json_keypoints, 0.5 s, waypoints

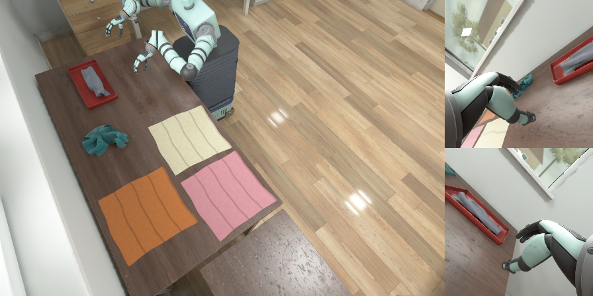R 555 -174 950, 42 6 -91, 91 1 42, 52, tips 13 7 105, 18 72 105, 3 72 105. L 551 195 951, 40 14 -91, -82 -39 -42, 52, tips 13 -7 104, 18 -71 105, 3 -72 105. Base. Camera 804 1324 1965, -31 -39 -87, -83 56 5
{"right": {"points": [505.1, -181.7, 1058.8, 522.3, -174.3, 934.8, 588.1, -173.5, 965.2], "thumb": [12.9, 6.7, 104.5], "index": [17.6, 71.7, 105.3], "middle": [3.5, 71.7, 105.5]}, "left": {"points": [503.3, 178.6, 1060.2, 521.7, 181.0, 936.3, 581.0, 208.8, 966.6], "thumb": [12.8, -6.7, 104.4], "index": [17.6, -71.4, 105.2], "middle": [3.4, -71.6, 104.9]}, "base": [0.0, 0.0, 0.000]}

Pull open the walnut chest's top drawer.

{"right": {"points": [501.8, -180.0, 1060.7, 519.5, -172.9, 936.8, 585.1, -172.0, 967.4], "thumb": [13.0, 6.8, 104.5], "index": [17.4, 72.0, 105.0], "middle": [3.5, 71.8, 105.4]}, "left": {"points": [499.9, 179.7, 1061.4, 518.8, 182.0, 937.6, 577.9, 209.8, 968.0], "thumb": [12.6, -7.1, 104.4], "index": [17.5, -71.8, 104.9], "middle": [3.4, -71.7, 104.8]}, "base": [-76.1, 51.1, 0.003]}
